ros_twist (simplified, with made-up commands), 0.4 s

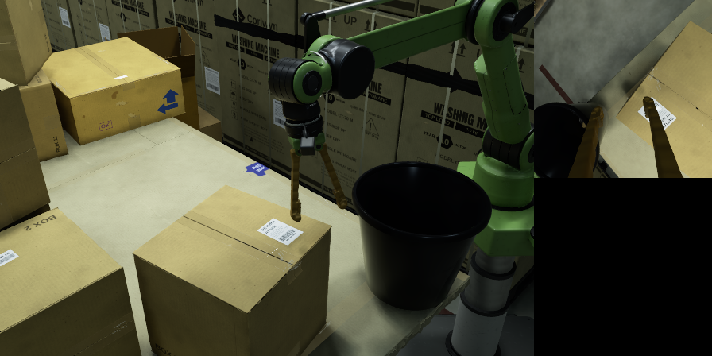R 648 563 1290, -18 11 -98, 96 26 -14, 76. Camera 713 1433 1912, 3 -84 -54, -100 -3 -2

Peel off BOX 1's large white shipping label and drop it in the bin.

twist: {linear: {x: 0.079, y: 0.027, z: -0.043}, angular: {x: -0.05, y: -0.33, z: 1.05}}
gripper: {position: 0.068}
